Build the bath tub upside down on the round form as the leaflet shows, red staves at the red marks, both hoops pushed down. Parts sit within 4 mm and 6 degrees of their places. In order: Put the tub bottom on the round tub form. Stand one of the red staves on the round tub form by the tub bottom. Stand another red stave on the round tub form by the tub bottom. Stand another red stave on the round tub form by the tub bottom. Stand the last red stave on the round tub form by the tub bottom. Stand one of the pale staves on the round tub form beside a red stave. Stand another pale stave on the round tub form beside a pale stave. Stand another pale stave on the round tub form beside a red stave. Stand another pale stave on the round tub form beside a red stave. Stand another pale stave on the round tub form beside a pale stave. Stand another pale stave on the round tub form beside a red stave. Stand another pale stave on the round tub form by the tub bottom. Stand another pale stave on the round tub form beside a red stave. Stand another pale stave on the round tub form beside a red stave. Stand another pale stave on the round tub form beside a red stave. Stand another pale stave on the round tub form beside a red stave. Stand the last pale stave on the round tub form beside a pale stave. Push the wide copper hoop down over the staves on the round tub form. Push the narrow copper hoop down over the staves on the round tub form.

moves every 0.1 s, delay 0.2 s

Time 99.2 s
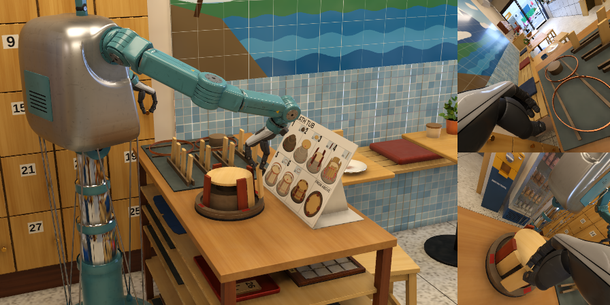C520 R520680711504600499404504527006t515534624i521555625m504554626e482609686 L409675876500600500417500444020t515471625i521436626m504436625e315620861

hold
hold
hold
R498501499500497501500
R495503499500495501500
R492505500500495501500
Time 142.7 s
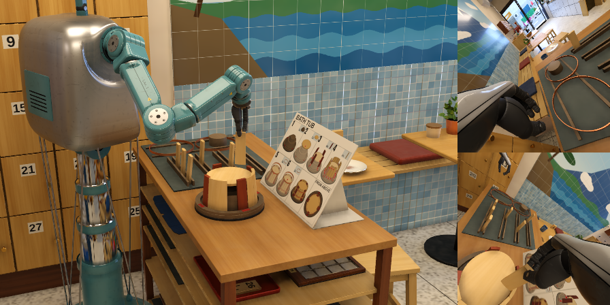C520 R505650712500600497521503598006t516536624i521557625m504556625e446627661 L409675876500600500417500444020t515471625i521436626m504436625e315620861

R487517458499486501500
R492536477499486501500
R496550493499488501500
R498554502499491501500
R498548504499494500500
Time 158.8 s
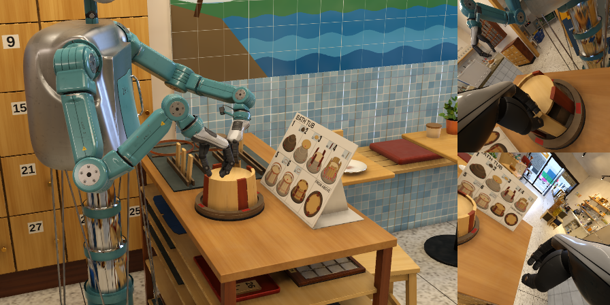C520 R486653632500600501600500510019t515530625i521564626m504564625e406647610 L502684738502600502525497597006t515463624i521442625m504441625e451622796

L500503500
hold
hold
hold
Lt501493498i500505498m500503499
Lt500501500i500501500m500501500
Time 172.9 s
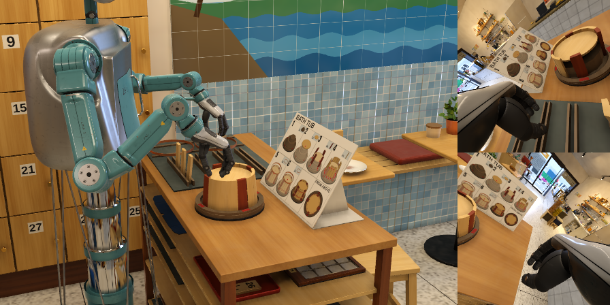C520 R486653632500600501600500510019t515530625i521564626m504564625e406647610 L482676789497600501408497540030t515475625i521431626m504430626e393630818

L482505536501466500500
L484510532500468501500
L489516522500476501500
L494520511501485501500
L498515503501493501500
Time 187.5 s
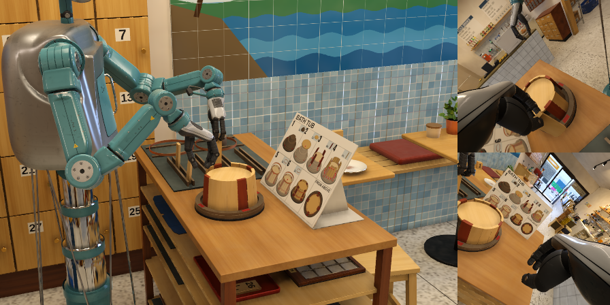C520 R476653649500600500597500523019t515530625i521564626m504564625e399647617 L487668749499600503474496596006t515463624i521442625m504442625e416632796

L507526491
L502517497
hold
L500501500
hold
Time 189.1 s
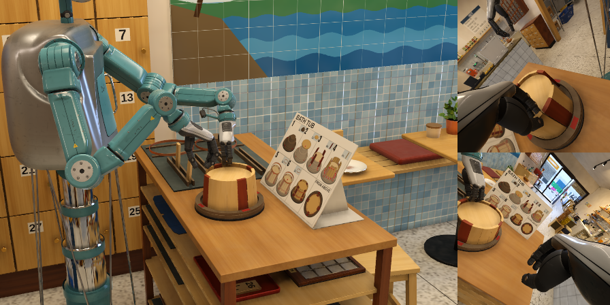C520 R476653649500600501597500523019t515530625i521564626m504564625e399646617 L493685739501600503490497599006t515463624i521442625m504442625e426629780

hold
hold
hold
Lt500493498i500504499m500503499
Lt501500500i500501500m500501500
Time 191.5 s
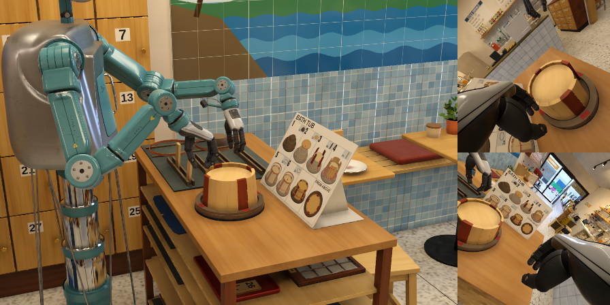C520 R476653649500600501597500523019t515530625i521564626m504564625e399646617 L502676751498600504450496587030t515475624i521430625m504431625e425628787

L466501527500465501500
L455502515500465501500
L451501507500466501500
L450501502500466501500
L450501500500466501500e455523488
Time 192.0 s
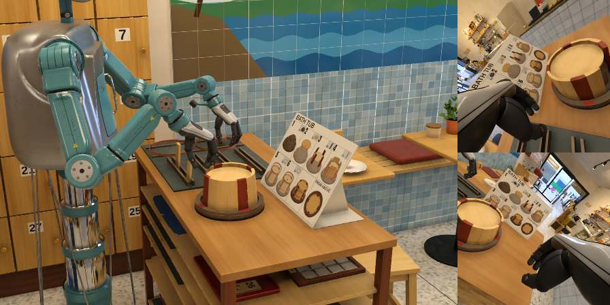C520 R475653649500600501597500523019t515530625i521564626m504564625e399646617 L492676768495600502409494540030t515476624i521430625m504431625e405638798

L451504499500466502500e458521481
L454508499500467502500e462517479
L468515499500475501500
L483520499500485501500
L494516498500493502500
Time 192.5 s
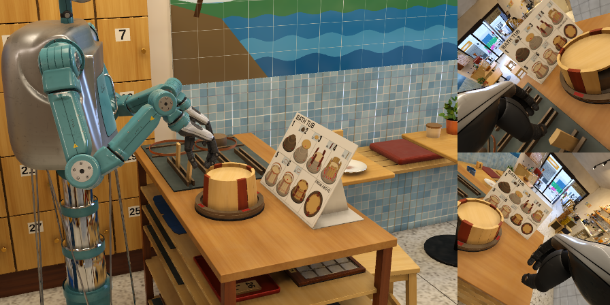C520 R475653649500600501597500523019t515530625i521564626m504564625e399647617 L466678769494600498402493480030t515476624i521430625m504431625e381649793

hold
L500502499
L500501500
hold
hold
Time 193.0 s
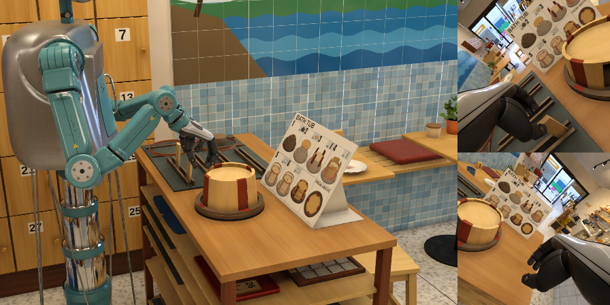C520 R476653649500600501597500523019t515530625i521564626m504564625e399647617 L461683768493600497406492466030t515476624i521430625m504431625e377651789

L499505500501500500500t500497500i500502500m500503500
L498510499t500495500i500504500m500505500
L498513499t500495500m500505500
L500512499500501500500t500495500i500504500m500505500
L500508500t500496500i500504500m500505500
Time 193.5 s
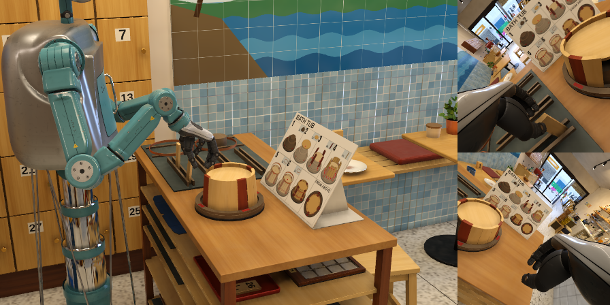C520 R476653649500600501597500523019t515530625i521564626m504564625e399647617 L461686768492600498406492466024t515472624i521433625m504434625e376651789

Lt500496500i500504500m500505500
Lt500496500i500504500m500505500
Lt500496500i500504500m500505500
Lt500496500i500504500m500505500
Lt499500500i500505500m500501500
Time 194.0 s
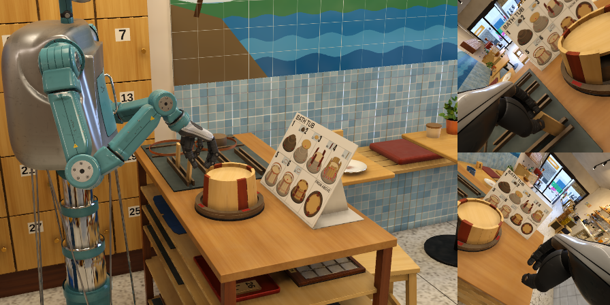C520 R475653649500600501597500523019t515530625i521564626m504564625e399647617 L461689768492600498406492467011t515466625i521439625m504442626e375651789

L500498500i500505500m500500499
L500490500t500497499i500501500m500502499
L501479498t501490498i500502499m500504499
L502468490500502500500t502485495i500505497m500506498
L504464479501504499500t502483494i499509496m500506497
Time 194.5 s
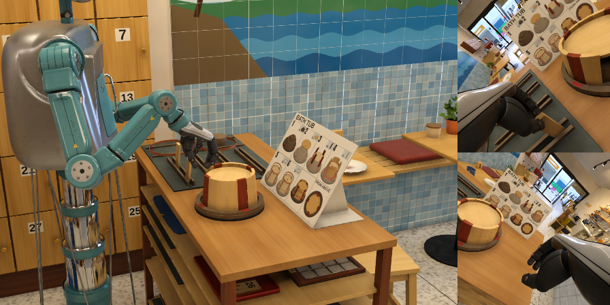C520 R476653649500600501597500523019t515530625i521564626m504564625e399647617 L461686768492600498406492467009t515466625i521443626m504443626e375651789

L507474463501506499500m501507497
L510488450500507499500t501486495e524502477
L511496444500507499500e529498484
L511497444500507498500e534493492
L511498445500506498500e536490492
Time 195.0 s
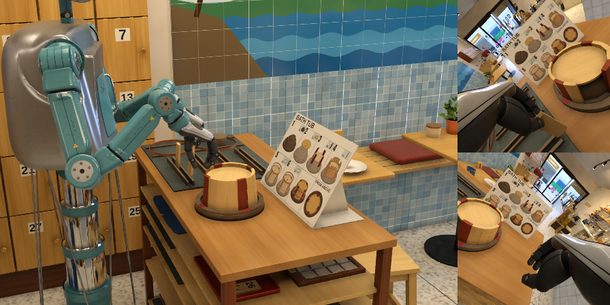C520 R475653649500600501597500523019t515530625i521564626m504564625e399647617 L464674750494600499403494476006t516464624i521443625m504444626e385652782

L510499445500506499500e531492480
L510501446499506499500e523495469
L510505449499505499500e515496466
L508514466e507498477
L505521484
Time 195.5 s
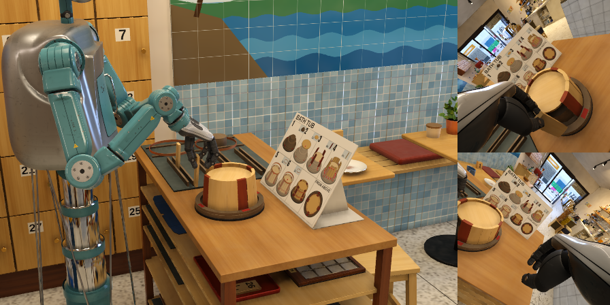C520 R476654649500600500597500523019t515530625i521564626m504564625e399647617 L470674721496600500401496486006t516464624i521443625m505444626e401648773

L502517496
L501507499
hold
hold
L500500501
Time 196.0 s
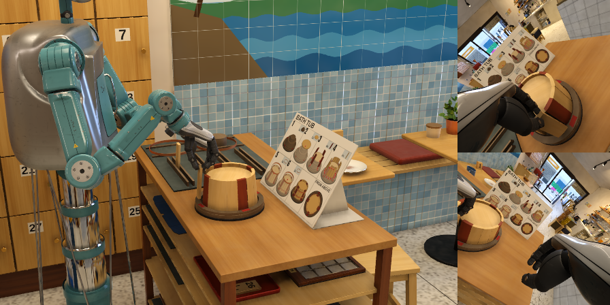C520 R475653649500600501597500523019t515530625i521564626m504564625e399647617 L472680714497600500401497487006t516464624i521443625m505444626e403648766

hold
hold
hold
L501502500500503500500
L502503501501506500500
L505504502501506500500
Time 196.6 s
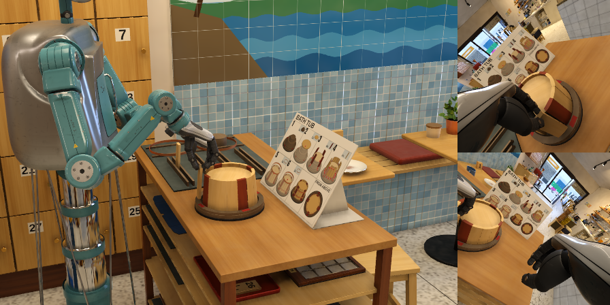C520 R476653649500600501597500523019t515530625i521564626m504564625e399647617 L472680715497600500401497488006t516464624i521443625m505444626e403648766

L507505501501505500500
L507506501
L506507501500501500500
L503507500
L501507500
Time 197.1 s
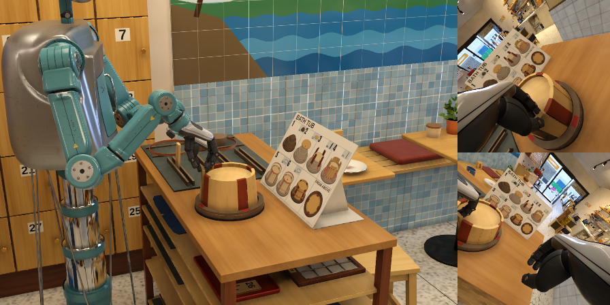C520 R476653649500600501597500523019t515530625i521564626m504564625e399647617 L475683715497600502400497496006t516464624i521443625m505444626e404647768

L500506500
L500504500
hold
hold
Lt500489497i500507498m500505498
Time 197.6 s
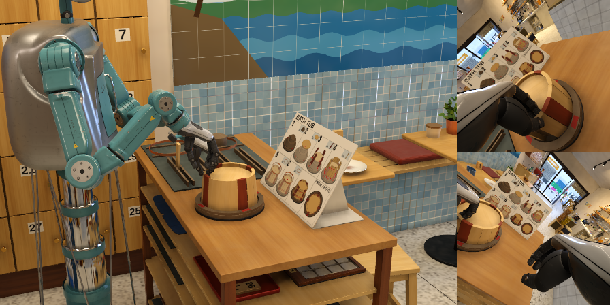C520 R476653649500600501597500523019t515530625i521564626m504564625e399647617 L476686715497600501400497496006t516464624i521443625m505444626e404647768

Lt500496499i500502499m500502499
Lt500501500i500499500m500499500
Lt500501500
Lt500502500i500498500m500498500
Lt500502500i500498500m500497500
Lt500505500i500494500m500493500
Lt500504500i500496500
hold
Lm500499499
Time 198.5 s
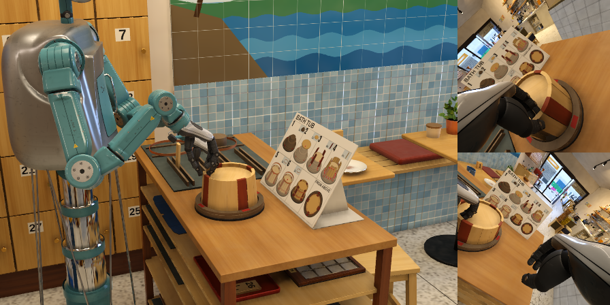C520 R476653649500600501597500523019t515530625i521564626m504564625e399647617 L475686715497600501400497496015t516468625i521439625m504439626e404647768

hold
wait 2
L500490500t500505500i500495500m500495500
L500480503
L496475514500498500500i500496500
L491477529500496500500
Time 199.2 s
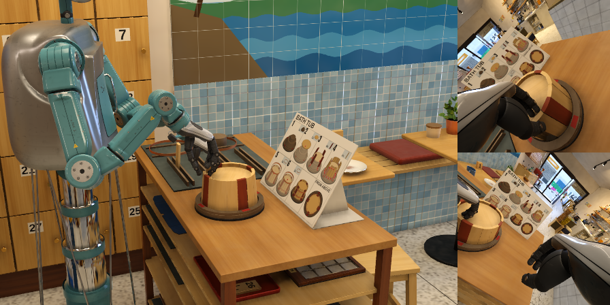C520 R476653649500600501597500523019t515530625i521564626m504564625e399647617 L475685715497600502400497496022t515472625i521435625m504435625e404647768

L486486542500495500500e487503532
L484495550500495500500
L483500552500495500500
L483501552500495501500
L483501552500495501500
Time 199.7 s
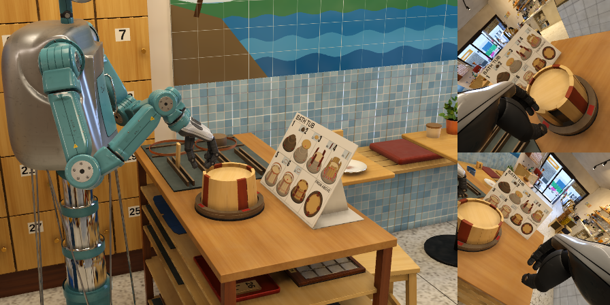C520 R475653649500600501597500523019t515530625i521564626m504564625e399647617 L470676732497600501401497490030t515476625i521431625m504431625e399648780

L483500553500495500500
L483500553500495500500e472488540
L483501552500494500500e472484539
L484501552500494500500
L484500553500495501500
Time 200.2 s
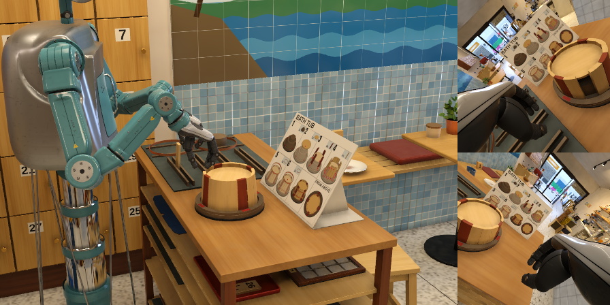C520 R475653649500600501597500523019t515530625i521564626m504564625e399647617 L461676760497600500402497481030t515476625i521431625m504431625e384645801

L483500553500495501500
L483501552500495500500
L483504551500495500500
L485507548500495500500
L489514534500496500500
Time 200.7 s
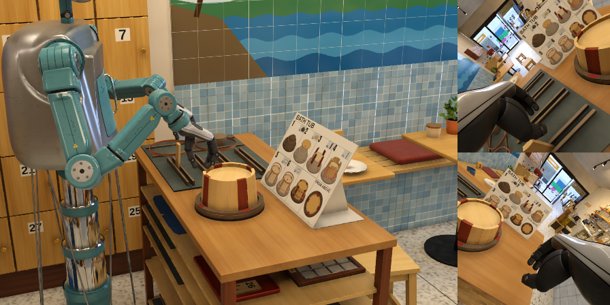C520 R476653649500600501597500523019t515530625i521564626m504564625e399647617 L452676788497600499404497471030t515476625i521431625m504431625e367633819

L494520518
L498515507501499500500
L500507501
hold
hold
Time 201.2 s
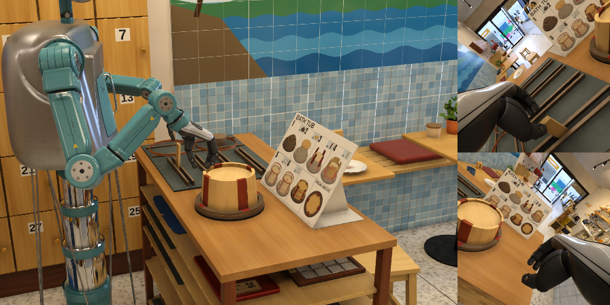C520 R475653649500600501597500523019t515530625i521564626m504564625e399647617 L447683803497600499406497466030t515476625i521431625m504431625e359626825

hold
L499505499t500493500i500504500m500504500
L499511499
L499514500t500494500i500504500m500504500
L499512500t500495500i500504500m500504500
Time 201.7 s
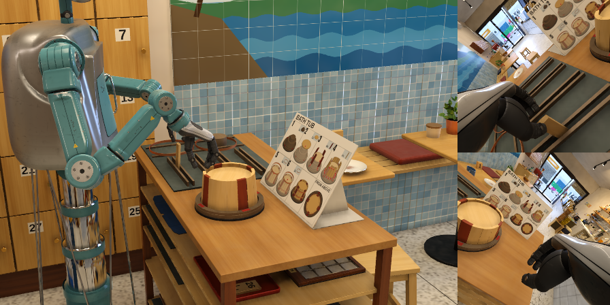C520 R476653649500600501597500523019t515530625i521564626m504564625e399647617 L447685803497600499406497466025t515472625i521433625m504433625e358627824

L500507499t500495500i500504500m500504500
L500503500t500495500i500504500m500504500
Lt500495500i500505500m500504500
Lt499495500i500505500m500504500
Lt499500500i500501500m500505500
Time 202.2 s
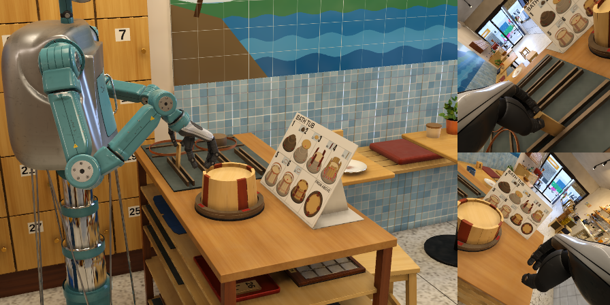C520 R476653649500600501597500523019t515530625i521564626m504564625e399647617 L447689802497600499406497466011t516464625i521439625m504439625e358629822

Lt500495498i500502499m500500499
L500499500t501489496i500505498m500501499
L500491500t502484494i500508497m500502498
L501481499i499509497m500505498
L502471493500503500500e507488511
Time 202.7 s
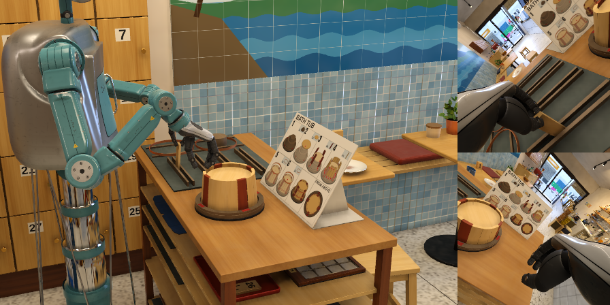C520 R476653649500600501597500523019t515530625i521564626m504564625e399647617 L447688802497600499406497466007t515462624i521441625m504440625e358629822

L505466484500507501500
L510474470500510501500
L514487457500511500500
L516494451500511500500
L516497450500512500500
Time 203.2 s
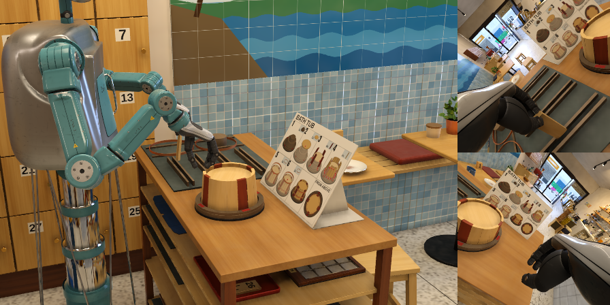C520 R475653649500600500597500523019t515530625i521564626m504564625e399647617 L450675793496600500403496476006t516462624i521441625m504440625e363626825

L516498450499512500500
L516498450499511500500
L516498450499511500500
L516498451500512500500
L516498451500512500500
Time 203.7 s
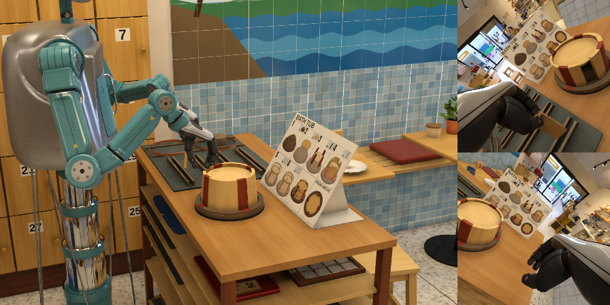C520 R475653649500600500597500523019t515530625i521564626m504564625e399647617 L459673767496600500400496497006t516462624i521441625m504440625e379638813

L516499450499511500500
L516499450499511500500
L516500451500511499500
L515503453500509499500
L514508457499507500500
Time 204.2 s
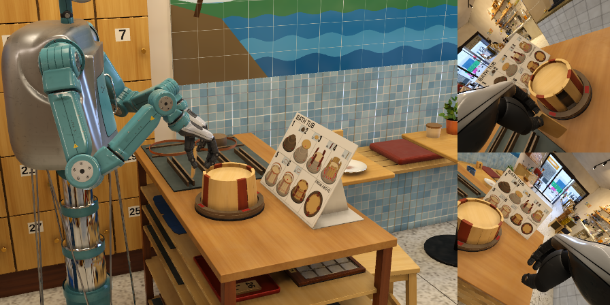C520 R476653649500600500597500523019t515530625i521564626m504564625e399647617 L467673740496600501402496518006t516462624i521441625m504441625e395644796

L511515470
L506519485
L502514495
L501506499
hold
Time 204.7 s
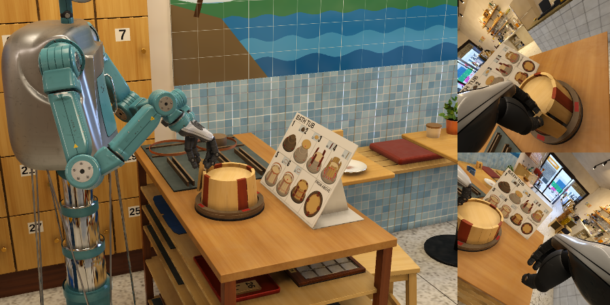C520 R476653649500600501597500523019t515530625i521564626m504564625e399647617 L473679724496600501404496526006t516462624i521441625m504441625e403646783

Lt501487496i500510497
hold
hold
L499503500500501498500
L500505499499503496500
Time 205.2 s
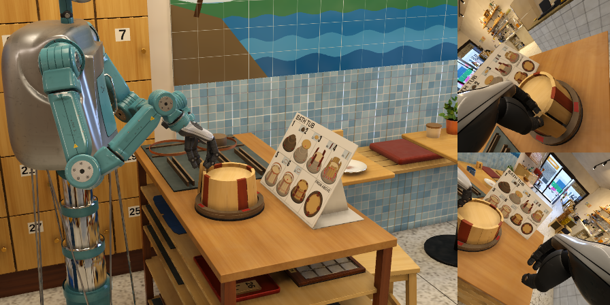C520 R476653649500600501597500523019t515530625i521564626m504564625e399647617 L473680724496600501403496526006t515462624i521441625m504441625e402646783

L502506498e498499505
L505506498500501498500
L507506498
L505507498
L503507499
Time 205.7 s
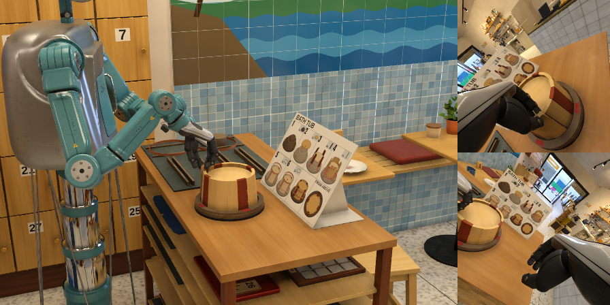C520 R476653649500600501597500523019t515530625i521564626m504564625e399646617 L474683723501600500404501529006t515462624i521442625m504441625e402646784

L501507500
L500506500
hold
hold
L500501500
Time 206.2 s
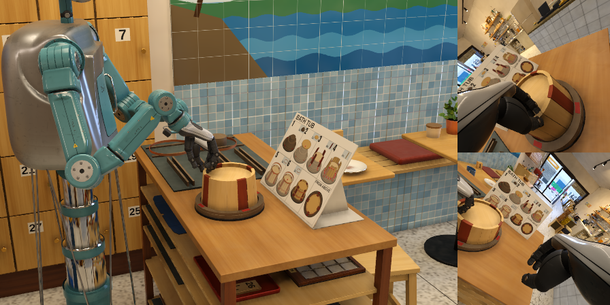C520 R475653649500600501597500523019t515530625i521564626m504564625e399646617 L476686723501600500404501529006t515462624i521442625m504441625e402646783

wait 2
Lt501493498i500505498m500502499
Lt501500500i500501500m500501500
Lt500501500i500499500m500499500
Lt500501500i500498500m500498500
Lt500502500i500498500m500497500
Lt500502500i500497500m500497500
Lt500506500i500495500m500496500
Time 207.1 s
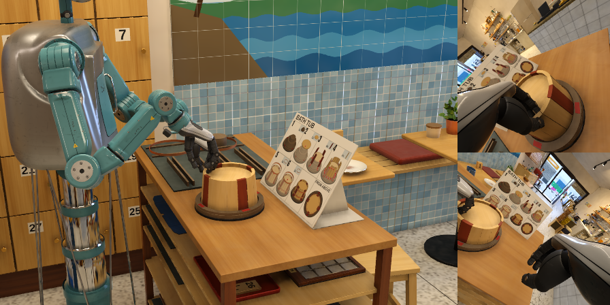C520 R476653649500600501597500523019t515530625i521564626m504564625e399646617 L475686723501600500404501529010t515464625i521440626m504439625e402646783

Li500497500m500498500
hold
hold
hold
hold
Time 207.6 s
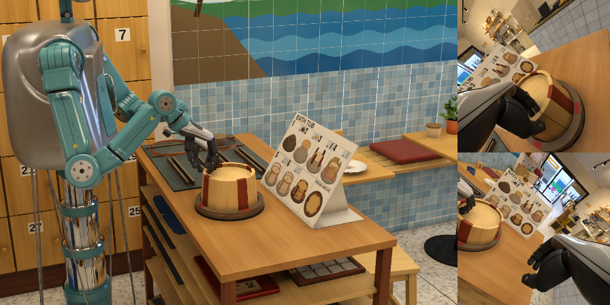C520 R476653649500600501597500523019t515530625i521564626m504564625e399646617 L475686723501600500404501529020t515470625i521435626m504435625e402646783

L500492500
L500482501
L500469503500498500500
L499462508500496500500
L498467523500494500500
L496478538500494500500
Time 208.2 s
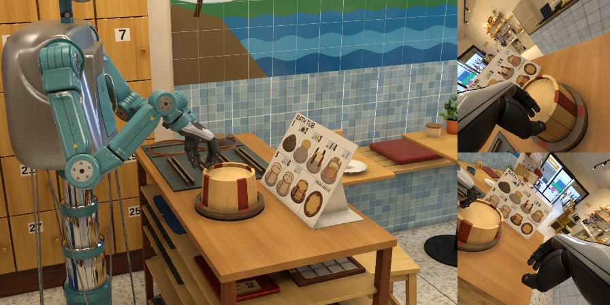C520 R476653649500600501597500523019t515530625i521564626m504564625e399646617 L475677724501600500404501527020t515470625i521435626m504435625e403645783

L495486547500494501500
L495489549500494501500
L496491549500494501500e486491534
L496494548500493500500e485489533
L496496547500493500500e483489530
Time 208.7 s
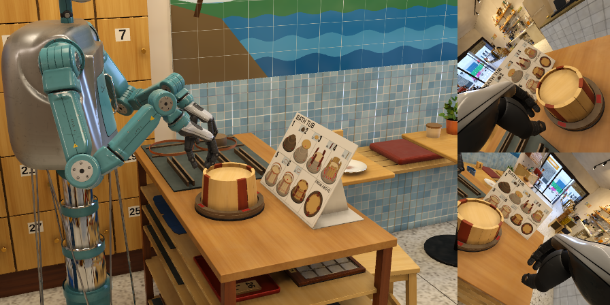C520 R476653649500600501597500523019t515530625i521564626m504564625e399646617 L473667745501600500401501516020t515470625i521435626m504435625e400643795

L496497544500494500500
L497498535501496501500
L498499524501497501500
L499500513
hold
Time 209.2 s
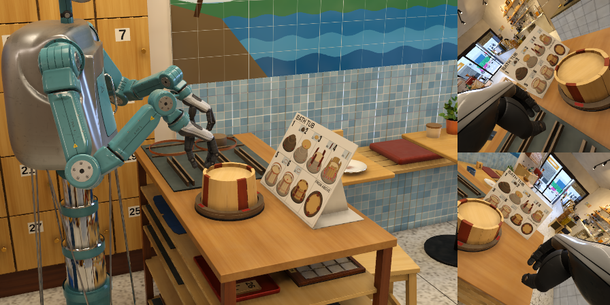C520 R475653649500600501597500523019t515530625i521564626m504564625e399647617 L471665767500600500400500506020t515470625i521435626m504435625e391637810

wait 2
Lt500501500i500498500m500501500
Lt500510501i499488502m500507496
Lt500525502i497474502m501520476
Lt500535499i496466498m502521459
Lt500531497i495473496m502511460
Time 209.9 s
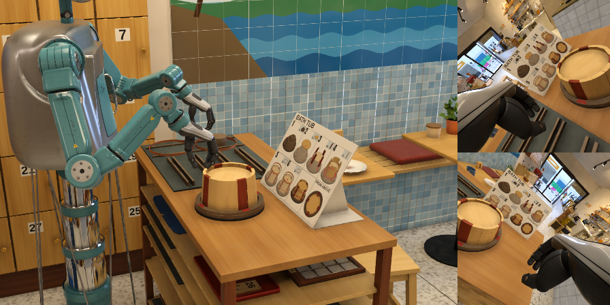C520 R476653649500600501597500523019t515530625i521564626m504564625e399647617 L471665769500600500400500505024t515473625i521431626m504438624e390636812

Lm501501475
hold
hold
Lm500500499
Rt500499500i500502500
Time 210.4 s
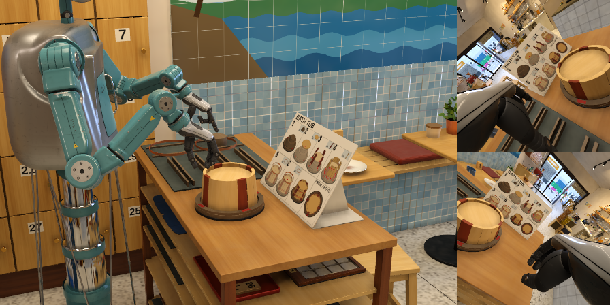C520 R476653649500600501597500523019t515530625i521564626m504564625e399647617 L471665769500600500400500505071t515511623i516395624m506457575e390636812

Rt499490502i499512502m500494496
Rt499475502i497527502m501482477
Rt500465499i495533499m502480461
Rt501469497i496528496m502489459
Rm501497477
Ri499506498m500499492
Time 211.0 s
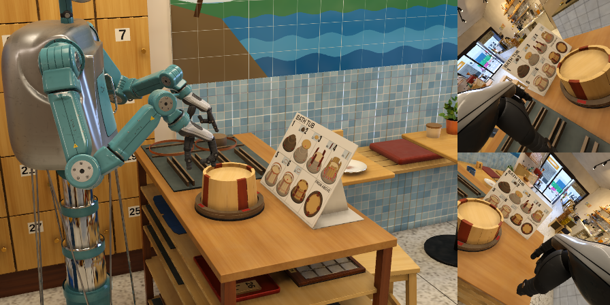C520 R476653649500600501597500523047t514506627i518591628m505545601e399647617 L471665769500600500400500505072t515512623i515395624m506457575e390636812

Rm500501496
hold
hold
Rm500500499
hold
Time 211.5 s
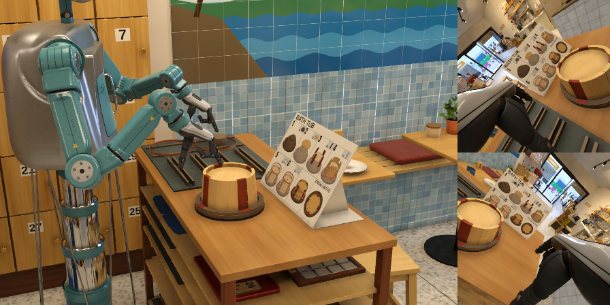C520 R476653649500600501597500523072t515488623i515606624m506544575e399647617 L471665769500600500400500505072t515512623i515395624m506457575e390636812

B500503505
B499513519
B497526536
B496535549
B496538554
B496535550
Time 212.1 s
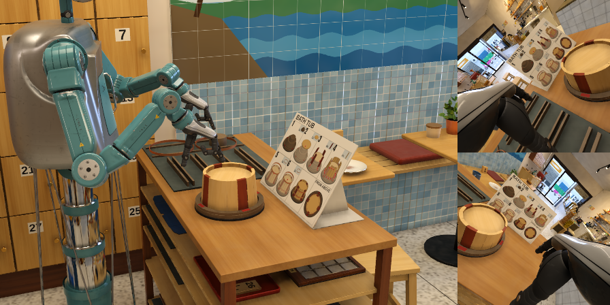C520 R478654660500600501596500529072t515488623i515606624m506544574e403647624 L466664779500600501400500499072t515512623i515395624m506457575e383636819

B497526537
B498513519
L501499497500500500500 B500507511
B502515522
B503529539
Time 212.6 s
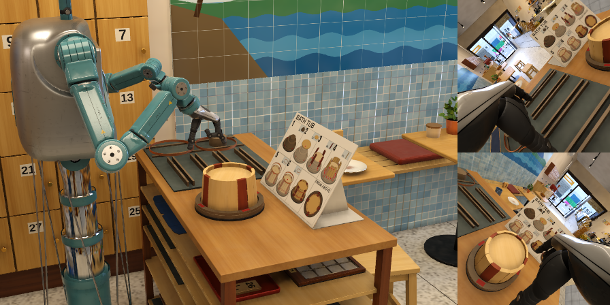C520 R479653695500600500590500543072t515488623i515606624m506544574e412647646 L449665811500600500401500484072t515512623i515395624m506457575e361636835

B503538551
B503540553
B503533544
B502520527
B501509513
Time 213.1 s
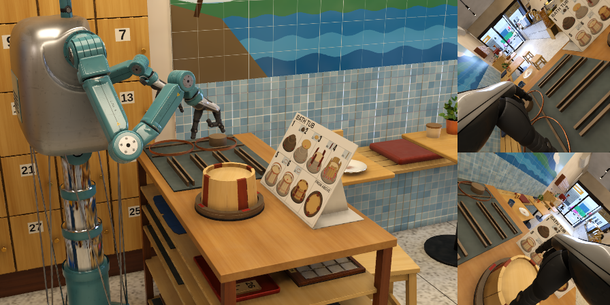C520 R479653728500600500583500556072t515488623i515606624m506544574e419647669 L432665838500600499405500469072t515512623i515395624m506457575e341636849

L501500498 B503510516
B507520532
B510531547
B511537554
B510534550
